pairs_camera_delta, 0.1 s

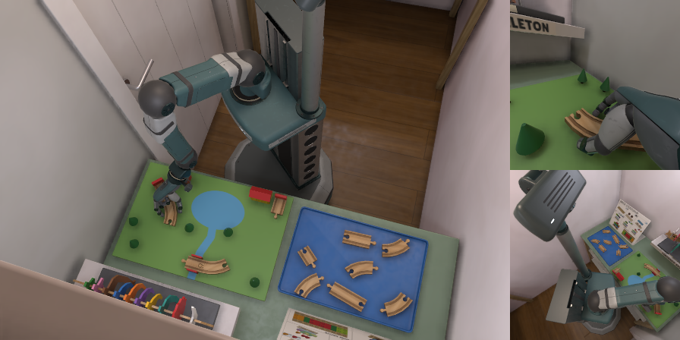R -305 151 1605, 17 78 60, -98 20 1, 32, tips 16 14 124, 16 79 126, 6 45 63. Base. Camera 2308, -9 -39 -92

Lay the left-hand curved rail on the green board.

position x=+0 y=-1 z=-2 grip=+1 thumb thumb_x=+0 thumb_y=-1 thumb_z=+0 index index_x=+0 index_y=+2 index_z=+0 middle middle_x=+0 middle_y=+0 middle_z=+2 | base forward=+0 left=+0 turn_left=+0.0
